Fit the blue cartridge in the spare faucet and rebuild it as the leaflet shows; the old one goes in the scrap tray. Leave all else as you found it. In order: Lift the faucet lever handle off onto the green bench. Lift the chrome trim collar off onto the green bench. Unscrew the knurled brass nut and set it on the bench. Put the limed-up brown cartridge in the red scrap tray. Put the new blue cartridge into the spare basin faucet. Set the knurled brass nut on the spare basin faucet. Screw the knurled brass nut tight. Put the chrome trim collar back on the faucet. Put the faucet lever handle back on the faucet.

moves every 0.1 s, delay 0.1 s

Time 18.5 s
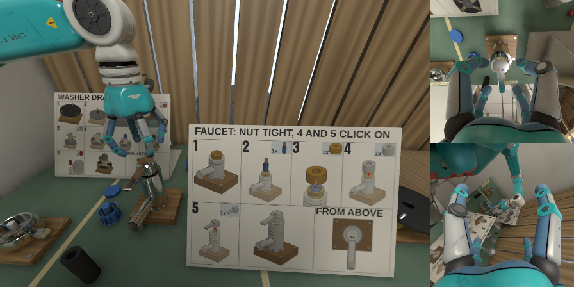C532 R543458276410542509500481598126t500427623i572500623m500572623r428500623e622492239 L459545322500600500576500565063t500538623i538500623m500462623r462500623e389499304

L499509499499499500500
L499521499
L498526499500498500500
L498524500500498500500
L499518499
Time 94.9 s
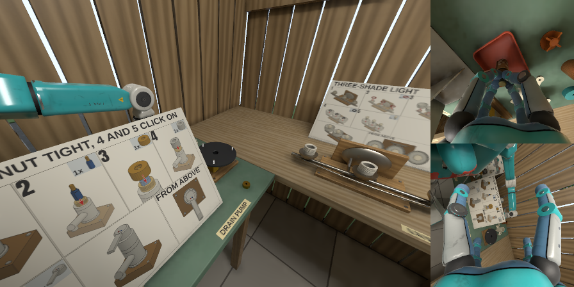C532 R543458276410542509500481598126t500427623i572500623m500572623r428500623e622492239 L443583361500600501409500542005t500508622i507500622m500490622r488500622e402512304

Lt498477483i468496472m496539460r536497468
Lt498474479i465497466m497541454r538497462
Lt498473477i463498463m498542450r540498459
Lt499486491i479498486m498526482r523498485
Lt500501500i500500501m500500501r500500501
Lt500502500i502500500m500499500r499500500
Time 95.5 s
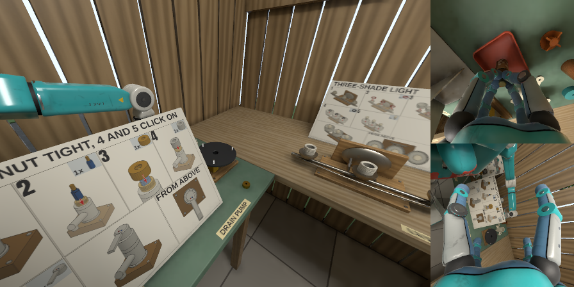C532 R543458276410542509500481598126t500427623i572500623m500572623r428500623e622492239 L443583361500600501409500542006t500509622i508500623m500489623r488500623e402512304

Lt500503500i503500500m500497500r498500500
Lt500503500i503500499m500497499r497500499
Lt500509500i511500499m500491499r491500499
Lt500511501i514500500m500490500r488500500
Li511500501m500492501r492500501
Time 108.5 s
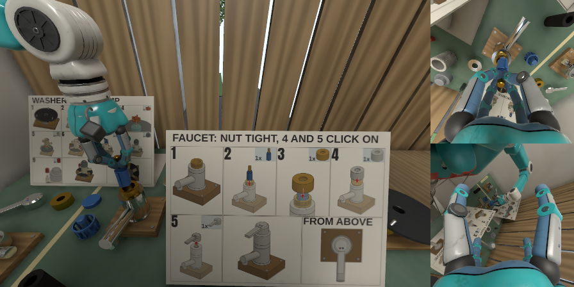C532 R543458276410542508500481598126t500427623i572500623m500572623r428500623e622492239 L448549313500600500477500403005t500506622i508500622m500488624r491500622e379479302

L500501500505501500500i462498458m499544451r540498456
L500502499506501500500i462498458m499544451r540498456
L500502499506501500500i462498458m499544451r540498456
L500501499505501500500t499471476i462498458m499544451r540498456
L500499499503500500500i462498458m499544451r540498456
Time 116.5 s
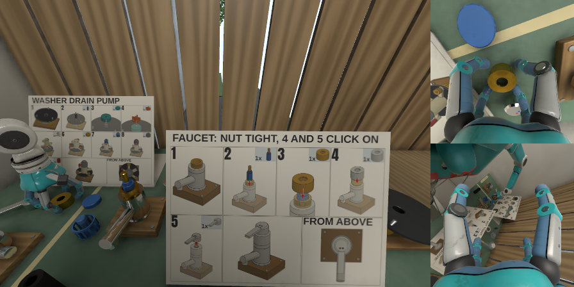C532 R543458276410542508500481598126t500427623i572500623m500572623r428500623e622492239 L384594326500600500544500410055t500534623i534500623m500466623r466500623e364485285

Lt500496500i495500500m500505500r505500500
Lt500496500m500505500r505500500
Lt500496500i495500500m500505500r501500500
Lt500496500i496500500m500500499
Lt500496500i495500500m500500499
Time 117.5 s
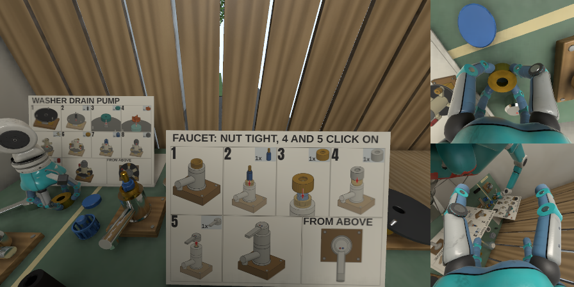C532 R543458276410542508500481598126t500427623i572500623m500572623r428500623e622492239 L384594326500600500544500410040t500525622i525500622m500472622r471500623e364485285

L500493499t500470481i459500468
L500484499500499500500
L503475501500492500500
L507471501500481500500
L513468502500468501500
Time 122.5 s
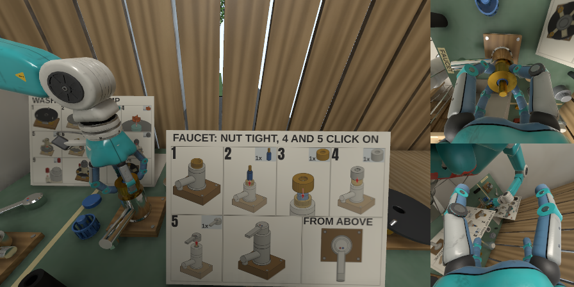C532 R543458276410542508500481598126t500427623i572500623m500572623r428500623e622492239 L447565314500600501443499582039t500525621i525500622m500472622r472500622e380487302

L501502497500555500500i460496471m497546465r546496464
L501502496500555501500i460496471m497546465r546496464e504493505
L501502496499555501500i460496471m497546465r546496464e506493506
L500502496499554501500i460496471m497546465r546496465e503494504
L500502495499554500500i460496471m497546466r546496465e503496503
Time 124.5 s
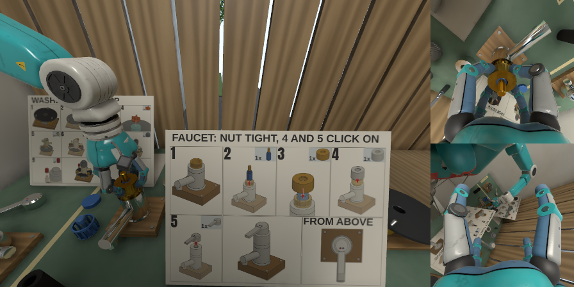C532 R543458276410542508500481598126t500427623i572500623m500572623r428500623e622492239 L447565314500600500478500402039t500525621i525500622m500472622r472500622e387472308

L498495499500554500500i460495471m496546465r546496463e504492501
L498495499500554501500i460495471m496546466r546496463e503491502
L498495499500543500500t499473484i460495471m496546465r546496464e503494501
L499495499500521500500i460495471m496546465r546496464e503495501
Li461495471m496546464r546495464e501498500
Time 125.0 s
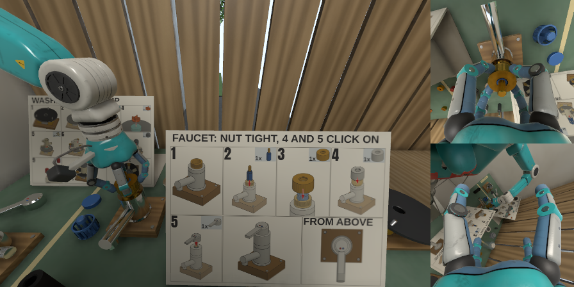C532 R543458276410542508500481598126t500427623i572500623m500572623r428500623e622492239 L447565314500600500412500453039t500525621i525500622m500472622r472500622e388469309

Li461495471m496546465r546495464
L499495499500500500500i461495471m496546464r546495464
Lt499473485i461495471m496546465r546495464
Lt499473485i461495471m496546465r546495464
L499496499500499500500t500486494i477498489m498528487r528498487
L499496499500497500500t500500499i499500500m500501500r501500500
L499496499500494500500t500501500i501500500m500499500r499500500
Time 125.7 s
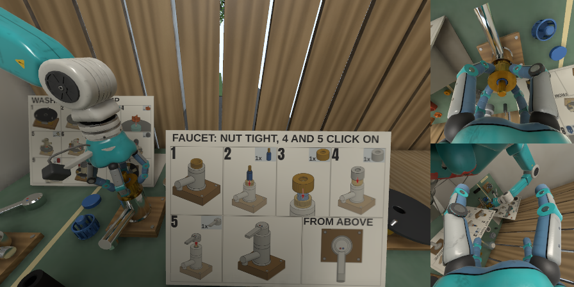C532 R543458276410542508500481598126t500427623i572500623m500572623r428500623e622492239 L447565314500600500411500454040t500525622i525500622m500472623r472500623e388469309

L499496499500491501500t500502500i502500500m500498500r498500500
L499497499500479501500t500503500i502500500m500498500r498500500
L500498499500461500500
L500500499501448500500i501500499m500499499r499500500
L500500499501444500500e497507498
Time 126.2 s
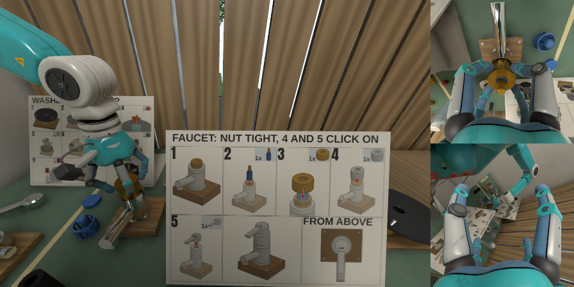C532 R543458276410542508500481598126t500427623i572500623m500572623r428500623e622492239 L447564314500600500440500420048t500529622i529500623m500468623r468500623e387471309

L500499499500444500500
L500499500500444500500
L499500500500443500500m500501500
L499499500501443500500i499500500e497504498
L499499500501444500500
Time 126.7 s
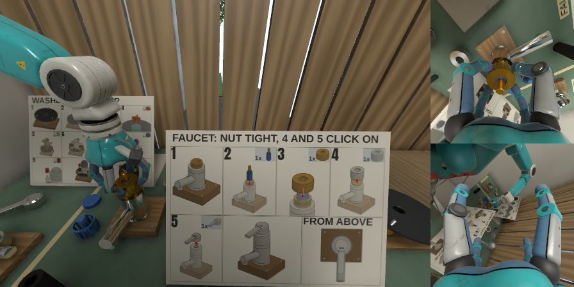C532 R543458276410542508500481598126t500427623i572500623m500572623r428500623e622492239 L447564314500600500539500408049t500530622i530500622m500467622r468500623e385475307

L500499499500444500500
L500499499500444500500i498500500
L500499499501443500500i497500500
L500499499501443500500
L500499499500444500500t500499500e498506498
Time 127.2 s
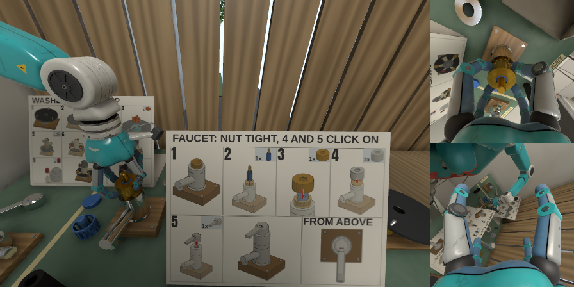C532 R543458276410542508500481598126t500427623i572500623m500572623r428500623e622492239 L447565314499600500599501487048t500530622i530500623m500468622r468500623e383479306

L499500500500444500500
L500499500501444500500i497500499
L499499499501443500500i497500499
L499499499500443499500e496506496
L500499499500444499500
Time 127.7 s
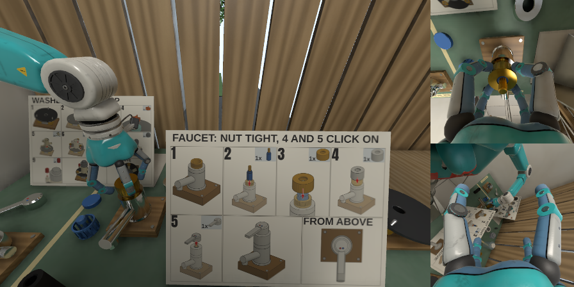C532 R543458276410542508500481598126t500427623i572500623m500572623r428500623e622492239 L447565314500600500561500579048t500530622i529500622m500468622r468500623e382483304

L500499499500444500500
L500500499500444500500e499506498
L500499500500444500500t500498499
L500499500500444500500i499500499
L500499499500443500500t500499500
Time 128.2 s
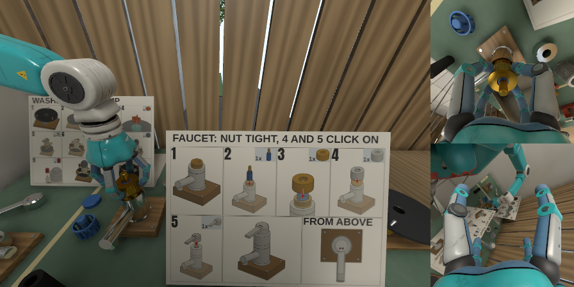C532 R543458276410542508500481598126t500427623i572500623m500572623r428500623e622492239 L447565314500600500463500593047t500529622i528500622m500468622r468500623e380487302

L500499499500443500500i500500499
L500499500500444500500t500501500i500500501
L501499500500456500500e499506498
L500499500500478500500
hold
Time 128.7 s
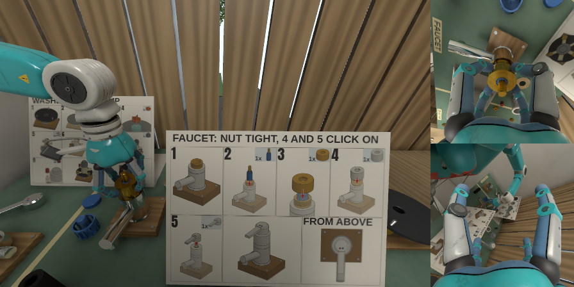C532 R543458276410542508500481598126t500427623i572500623m500572623r428500623e622492239 L447565314500600500404500527048t500529621i529500623m500468622r468500623e380490301

Li499500499
hold
L500499499501501500500t500499502i501500500m500503501r505500500
L500499499501503500500
L500499499500506500500t500498502i501500501m500504501r505500500
L500499499500509500500t500496500m500505500r501500500
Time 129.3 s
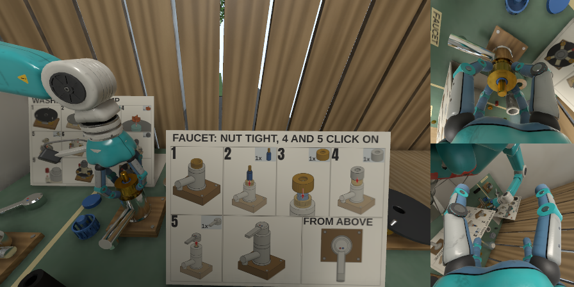C532 R543458276410542508500481598126t500427623i572500623m500572623r428500623e622492239 L447565314500600501404500529046t500529623i530500623m500470623r471500623e380490301

L500499499500521500500t500499499m500502499r502500499
L499499499500539500500t500485494i480500492m500520491r521500491
L499499499500552501500t500473485i463500479m500537478r538500477
L500499499500556501500t500466478i456500467m500545465r545500465e504490506
L500498499500556500500i458500469
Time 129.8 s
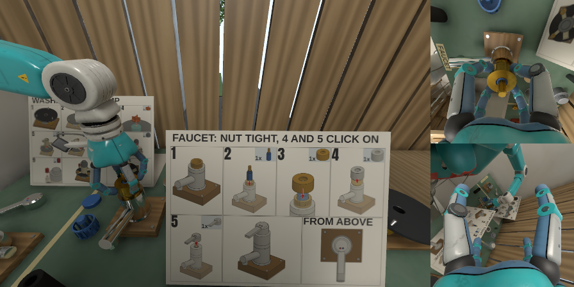C532 R543458276410542508500481598126t500427623i572500623m500572623r428500623e622492239 L447566314500600500440499580040t500526622i527500622m500473622r474500622e381487302

L499498498500556500500m500544467r544500466
L499498498500557500500
L499498498500557501500
L499498498500556501500e504490505
L499498499500556500500
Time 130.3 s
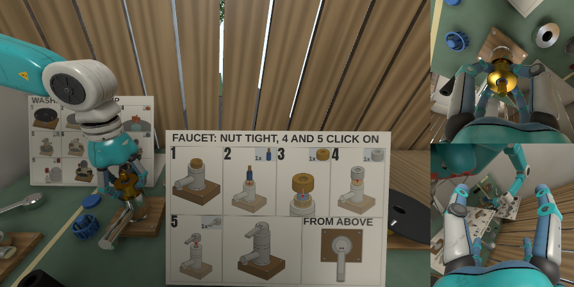C532 R543458276410542508500481598126t500427623i572500623m500572623r428500623e622492239 L447566314500600500539500592039t500525622i527500622m500473622r474500622e382483304

L499498499500557500500
L499498499500557500500
L499499499500557500500
L499499499500556500500e504491504
L499498499500556500500
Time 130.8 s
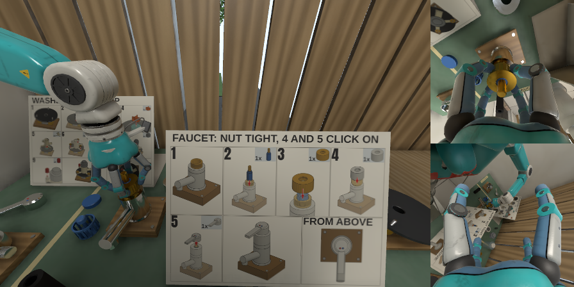C532 R543458276410542508500481598126t500427623i572500623m500572623r428500623e622492239 L448566314500600500599500513039t500525622i527500622m500473622r474500622e384479306

L499499499500556500500
L499499499500557500500
L499499499500557500500
L499499499500556500500e505491504
L499499499500556500500
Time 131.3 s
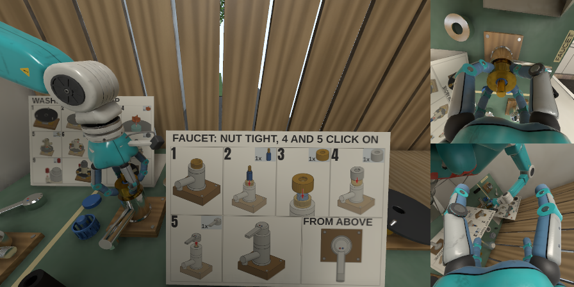C532 R543458276410542508500481598126t500427623i572500623m500572623r428500623e622492239 L447566314500600500561500421039t500525622i527500622m500473622r474500622e386476308

L500499499500557500500
L500499499500557500500
L500499499500556500500
L500499499500556500500
L500499499499557500500e505491504
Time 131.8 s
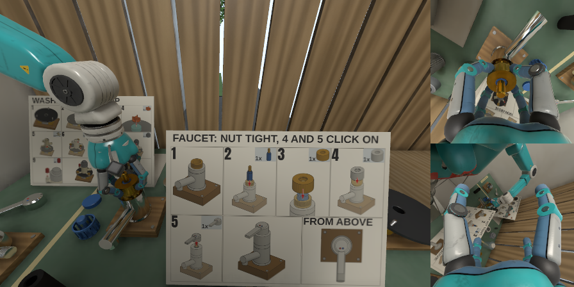C532 R543458276410542508500481598126t500427623i572500623m500572623r428500623e622492239 L447566314499600500463500407039t500525622i527500622m500473622r474500622e387472309

L500499499499557500500
L500499499500544500500
L500499498500522500500
hold
Lt500468480m499544467
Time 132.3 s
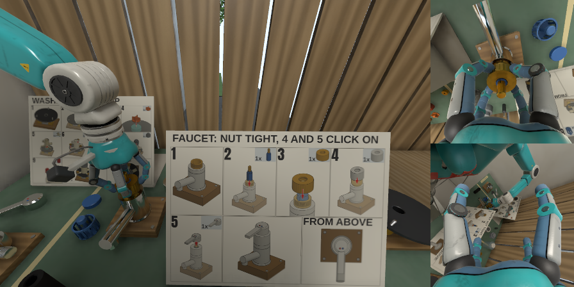C532 R543458276410542508500481598126t500427623i572500623m500572623r428500623e622492239 L447566314500600500411500455039t500525622i527500622m500473622r474500622e389470310

Lm499544467
L500499498500498500500t500482492i475500488m499527487r526500487
L500499498500497500500t500500499i499500500m500501500r501500500
L500499498500494500500t500501500i501500500m500499500r499500500
L500500498500490500500t500502500i502500500m500498500r498500500
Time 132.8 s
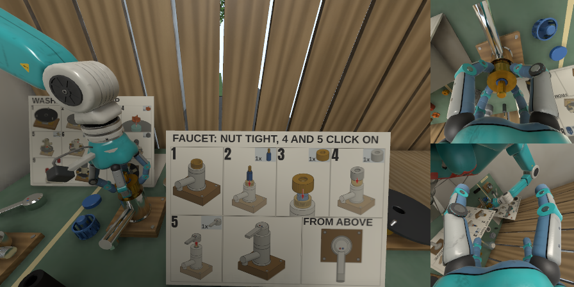C532 R543458276410542508500481598126t500427623i572500623m500572623r428500623e622492239 L447566314500600501412500452043t500528622i528500622m500471623r472500623e389470310

L500500499500478500500t500503500i503500500m500497500r498500500
L500499499500460500500m500498500
L500498499500448500500i501500500e497505498
L500498500500444500500
L500499500500444500500
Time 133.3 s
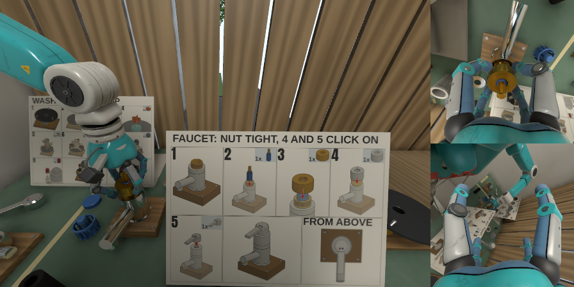C532 R543458276410542508500481598126t500427623i572500623m500572623r428500623e622492239 L447566314500600500467500406049t500530622i531500622m500469623r470500623e388473309

L499499500501444500500r499500500
L499498500501444500500t500501500i501500500m500499500r498500500e496506497
L500498499500443500500
L500498499500443500500t500502501i502500501r498500500
L499499500501444500500
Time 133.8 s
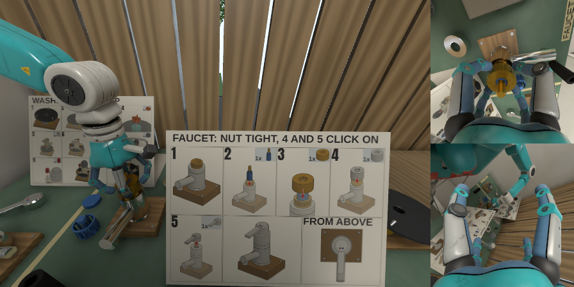C532 R543458276410542508500481598126t500427623i572500623m500572623r428500623e622492239 L447566314499600500565500424050t500531622i531500622m500468623r468500623e385477307

L500499500501444500500e497505498
L500498499500444500500t500501500i501500500m500499500
L500498499500444500500
L500499500501443500500
L500499500501443500500
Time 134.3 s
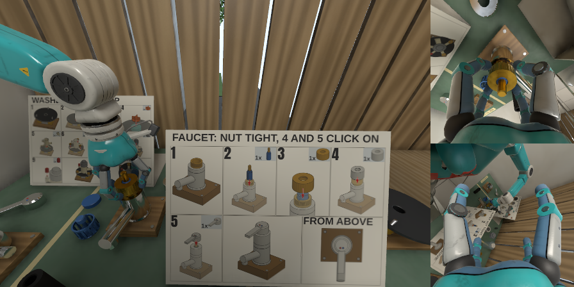C532 R543458276410542508500481598126t500427623i572500623m500572623r428500623e622492239 L447566314500600500598500518053t500533623i533500623m500467623r467500623e383480306

L500499499500444500500e498505498
L500499499500444500500
L500498500500444500500
L499499499500444500500
L499499499501443500500
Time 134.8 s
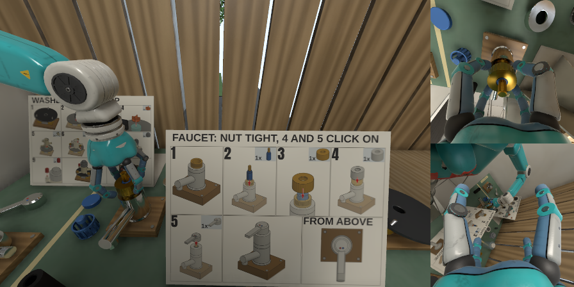C532 R543458276410542508500481598126t500427623i572500623m500572623r428500623e622492239 L447566314500600500534500594053t500533623i533500623m500467623r467500623e382484304

L500498499501443500500e498506497
L501498500500444500500
L500499500500444500500
L499499499500444500500
L499499499500444500500e498506497
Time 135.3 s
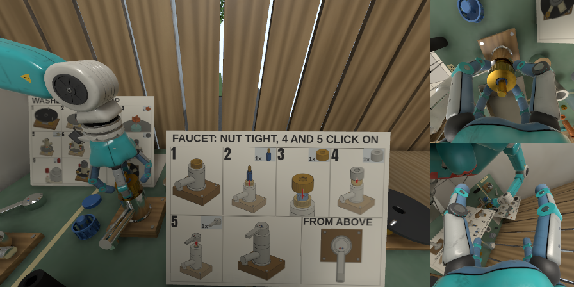C532 R543458276410542508500481598126t500427623i572500623m500572623r428500623e622492239 L447566314500600500436500577053t500533623i533500623m500467623r467500623e380489302

L500499499500443500500
L501498500501456500500
L500498500501478500500
hold
hold
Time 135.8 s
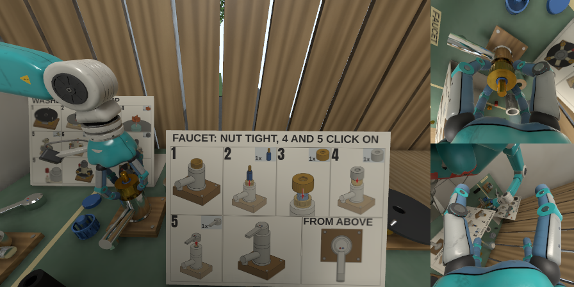C532 R543458276410542508500481598126t500427623i572500623m500572623r428500623e622492239 L447566314500600501403499526053t500533623i533500623m500467623r467500623e380491301

L500499499
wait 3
L500500499
hold
L499499499
hold
Lt500496500i496500500m500503500r504500500
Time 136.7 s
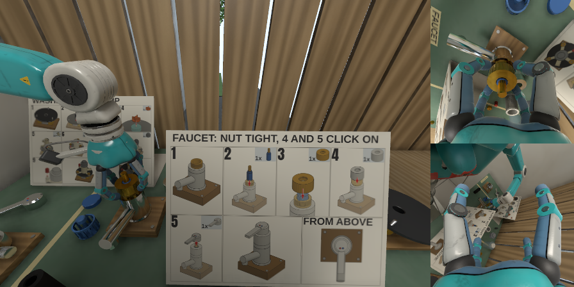C532 R543458276410542508500481598126t500427623i572500623m500572623r428500623e622492239 L447566314500600501403499526053t500533623i533500623m500467623r467500623e380491301

L500499499500502500500m500504500
L500499499500505500500t500496500i496500500r504500500
L500498500500508500500t500496500i496500500m500504500r504500500
L500498500500513500500t500496500i496500500m500504500r504500500
L500499499500529500500t500501500i501500500m500504500r505500500
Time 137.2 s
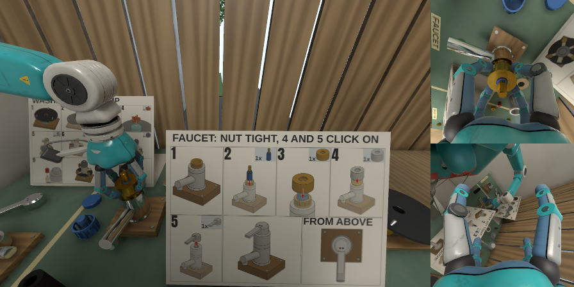C532 R543458276410542508500481598126t500427623i572500623m500572623r428500623e622492239 L447566314500600500407499538044t500528623i529500623m500471623r471500623e380490301

L500499499500546500500t500493498i489500497m500510497r510500497
L500499499500555500500t500479490i470500485m500528486r529500485
L499499499500557500500t500467481i457500470m500541471r542500470e504490505
L500499499500557500500t500466478i456500465m500543466r544500465
L500499499500556500500t500467479i457500467m500543468r543500467
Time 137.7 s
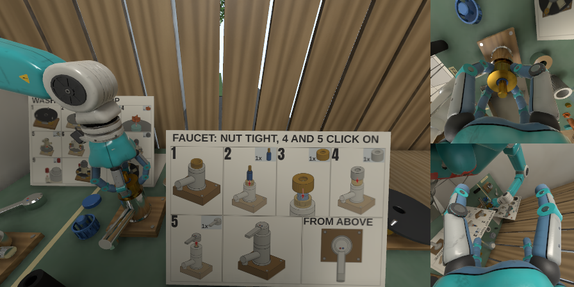C532 R543458276410542508500481598126t500427623i572500623m500572623r428500623e622492239 L447566314500600500478500597039t500526622i527500622m500473622r474500622e381486303

L500498499500556500500
L500498499500557500500e505491505
L500499499500557500500
L500499499500556500500
L500498499500556500500
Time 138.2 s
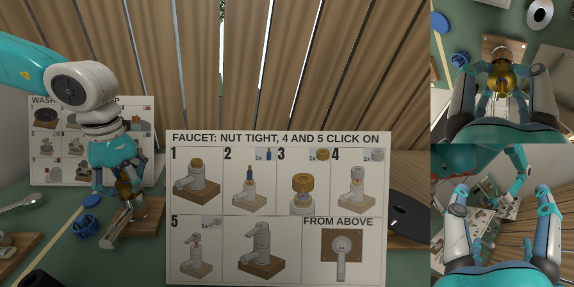C532 R543458276410542508500481598126t500427623i572500623m500572623r428500623e622492239 L447566314500600500573500569039t500526622i527500622m500473622r474500622e383482305

L500499499500557500500
L500499499500557500500e503490504
L500499499500556500500
L500499499500556500500
L500499499500556500500
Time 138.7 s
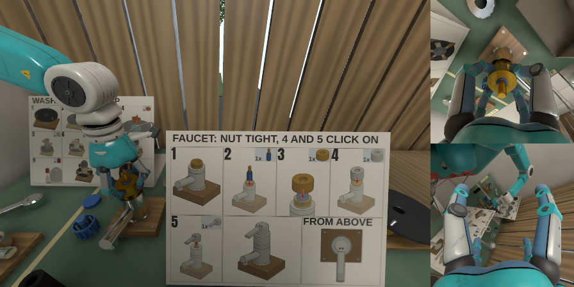C532 R543458276410542509500481598126t500427623i572500623m500572623r428500623e622492239 L447566314500600500596500472039t500526622i527500622m500473622r474500622e384478307

L500499499500557500500
L500499499500557500500e505492504
L500499499500556500500
L500499499500556500500
L500499499500557500500
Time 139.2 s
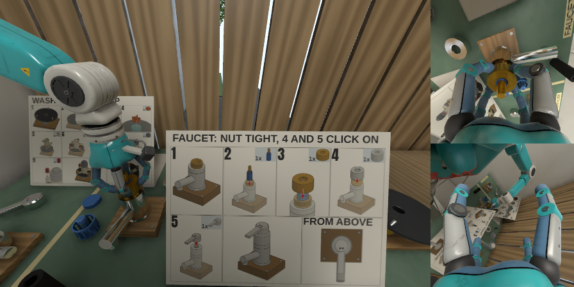C532 R543458276410542508500481598126t500427623i572500623m500572623r428500623e622492239 L447566314500600500524500403039t500526622i527500622m500473622r474500622e386475308

L500499499500557500500e505491504
L500500498500556500500
L500500498500556500500
L500500498500557500500
L500500498500553500500
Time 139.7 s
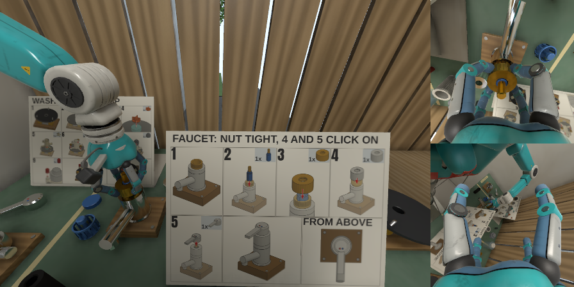C532 R543458276410542508500481598126t500427623i572500623m500572623r428500623e622492239 L447567314500600500428500430039t500526622i526500622m500473622r474500622e389471310

L500500498500533500500
L500500498500513500500
hold
hold
L500500498500497500500t500475486i464500478m500535479r536500478
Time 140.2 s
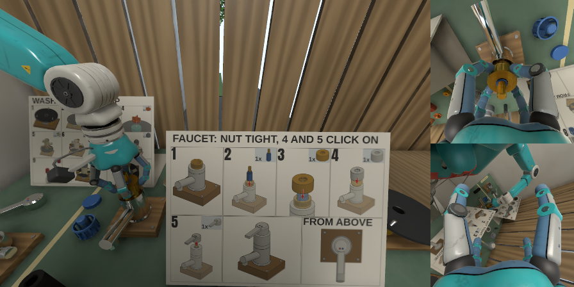C532 R543458276410542508500481598126t500427623i572500623m500572623r428500623e622492239 L447567314500600501411500455039t500526622i526500622m500473622r474500622e389470310

L500500498500495500500t500491496i486500495m500514495r514500495
L500500498500492500500t500501500i501500500m500499500r499500500
L500500498500486500500t500502500i502500500m500498500r498500500
L500500498500469500500t500503500i503500500m500497500r498500500e500503500
L500499499500452500500r499500500
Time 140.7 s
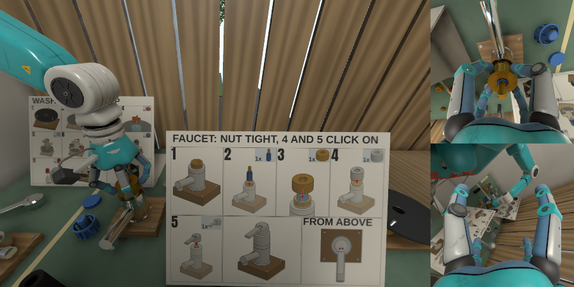C532 R543458276410542508500481598126t500427623i572500623m500572623r428500623e622492239 L447567314500600501425500434045t500529622i529500622m500470622r470500623e389471310

L500498499500445500500
L499498499500444500500
L499499500500444500500
L499499500500443500500e496507497
L500498500501443500500
